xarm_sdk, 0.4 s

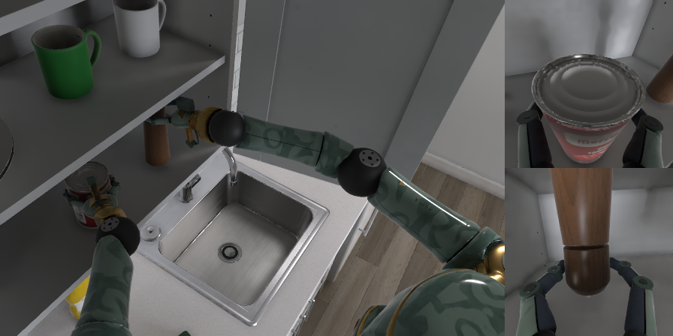R 644 104 152, 90 39 -21, -40 92 0, 40, tips 0 -27 96, 0 24 96. L 584 272 78, 96 -8 -26, -8 -100 0, 67, tips 0 38 96, 0 -39 97. Camera 14 389 697, 52 -47 -71, -59 -80 9
right.set_servo_cartesian([643.9, 104.0, 151.5, -179.7, 78.0, -156.2])
right.set_gripper_position(412)
right.move_thumb(0.0, -27.4, 96.0)
right.move_index(0.0, 23.8, 96.4)
left.set_servo_cartesian([584.2, 271.8, 78.1, -179.6, -74.9, -5.0])
left.set_gripper_position(684)
left.move_thumb(0.0, 38.3, 96.5)
left.move_index(0.0, -39.5, 97.1)

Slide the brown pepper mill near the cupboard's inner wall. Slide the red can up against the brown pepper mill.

right.set_servo_cartesian([644.0, 103.7, 151.9, -179.8, 78.0, -156.4])
right.set_gripper_position(256)
right.move_thumb(0.0, -9.4, 92.1)
right.move_index(0.0, -5.2, 85.5)
left.set_servo_cartesian([584.3, 271.9, 78.2, -179.8, -74.9, -4.8])
left.set_gripper_position(532)
left.move_thumb(0.0, 2.4, 89.9)
left.move_index(0.0, 13.5, 78.2)
